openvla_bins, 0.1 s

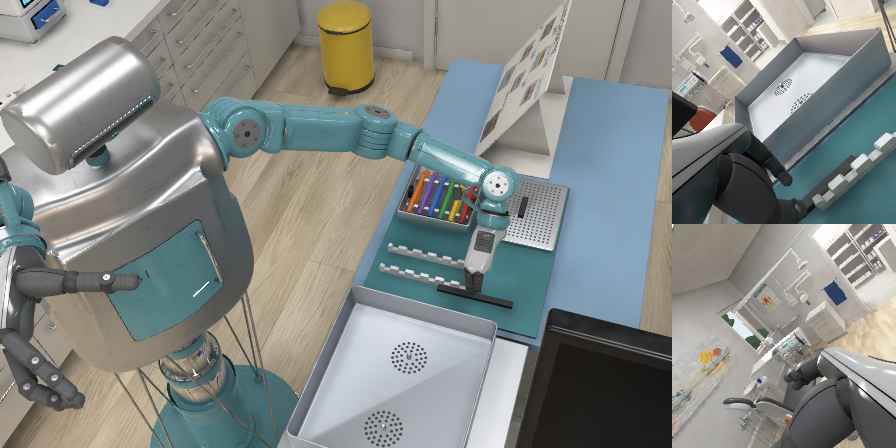R -222 104 640, 95 24 -18, -30 80 -52, 96, tips 15 -12 123, 21 106 124, 4 106 125. L 288 123 1426, 8 67 73, 35 -71 61, 10, tips 15 -29 125, 15 -64 125, 6 -44 74. Base. Camera 1233, -9 -66 -75

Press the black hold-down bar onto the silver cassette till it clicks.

128 128 128 128 128 128 255 128 128 128 128 128 128 128 128 128 128 128 128 128 128 128 26 128 128 128 128 128 128 128 128 128 128 128 128
